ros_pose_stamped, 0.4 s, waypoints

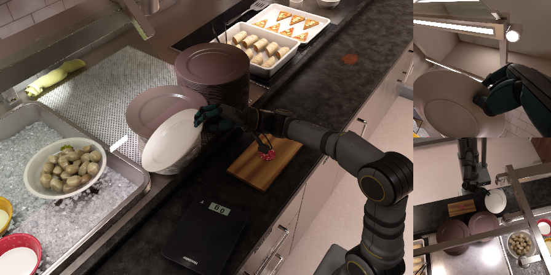R 544 40 1174, 62 69 -37, 35 17 92, 0, tips 14 37 101, 18 48 104, 2 47 104. Camera 81 559 1821, 46 -54 -70, -78 -62 -4
pose: {position: {x: 0.5438, y: 0.0402, z: 1.1744}, orientation: {x: 0.353, y: 0.749, z: 0.537, w: 0.163}}
gripper: {position: 0.0000}
thumb: {thumb_x: 0.0138, thumb_y: 0.0374, thumb_z: 0.1008}
index: {index_x: 0.0179, index_y: 0.0479, index_z: 0.1041}
middle: {middle_x: 0.0015, middle_y: 0.0472, middle_z: 0.1041}

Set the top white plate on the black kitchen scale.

pose: {position: {x: 0.4438, y: 0.0893, z: 1.0594}, orientation: {x: 0.236, y: 0.794, z: 0.555, w: 0.081}}
thumb: {thumb_x: 0.0190, thumb_y: 0.0634, thumb_z: 0.0847}
index: {index_x: 0.0160, index_y: 0.0257, index_z: 0.0920}
middle: {middle_x: 0.0042, middle_y: 0.0363, middle_z: 0.0976}
